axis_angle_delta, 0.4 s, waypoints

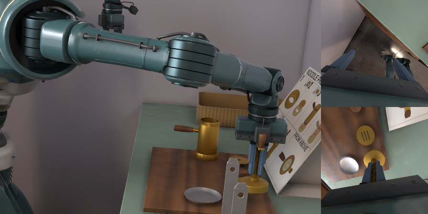R 523 -333 893, 0 0 -100, 88 -48 0, 9. L 415 424 1049, 0 0 -100, 0 -100 0, 110. Base. Camera -181 -1300 1328, 41 88 -25, 91 -40 7

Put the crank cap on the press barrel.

right position: 1.2 9.5 5.3; rotation: 0.00 0.00 1.00 28.2; gripper: 0.0
left position: 0.0 0.1 0.0; rotation: -0.95 -0.31 -0.05 0.1
base: 0.0 0.0 0.0
